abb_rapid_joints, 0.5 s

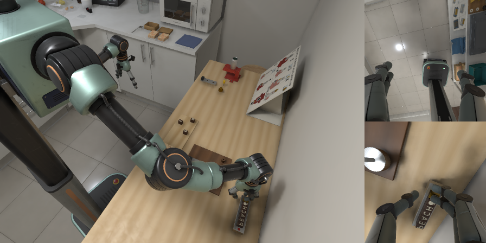R joints -5 59 58 65 -69 21, 326 -678 953, 0 -1 -100, 65 -76 1, 23, tips 0 -21 145, 12 20 147, -12 18 145. L joints 11 -9 93 -9 -104 89, 473 187 989, 0 0 -100, 0 -100 0, 126, tips 0 75 145, 12 -74 147, -12 -74 147. Torso joints 932. Base. Camera -91 -688 1789, 51 40 -76, 65 -76 3
T_ROB_R: MoveAbsJ [-5.5,58.5,58.0,64.7,-68.7,20.8], vmax, fine, tool0;
T_ROB_R: g_MoveTo 23.4;
T_ROB_R: Set_thumb [0.0,-21.3,145.4];
T_ROB_R: Set_index [11.5,20.5,146.6];
T_ROB_R: Set_middle [-11.5,17.7,144.6];
T_ROB_L: MoveAbsJ [10.8,-8.9,93.2,-9.0,-104.0,89.5], vmax, fine, tool0;
T_ROB_L: g_MoveTo 126.1;
T_ROB_L: Set_thumb [0.0,75.1,145.4];
T_ROB_L: Set_index [11.5,-74.1,146.5];
T_ROB_L: Set_middle [-11.5,-74.1,146.5];
Set_torso [931.9];
Set_base [0.0,0.0,0.0];

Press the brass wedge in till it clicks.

T_ROB_R: MoveAbsJ [-2.9,56.4,54.6,63.0,-68.9,18.6], vmax, fine, tool0;
T_ROB_R: g_MoveTo 27.0;
T_ROB_R: Set_thumb [0.0,-20.7,145.7];
T_ROB_R: Set_index [11.5,20.1,146.7];
T_ROB_R: Set_middle [-11.5,24.8,148.7];
T_ROB_L: MoveAbsJ [11.1,-9.2,93.0,-9.4,-104.1,89.5], vmax, fine, tool0;
Set_torso [931.1];
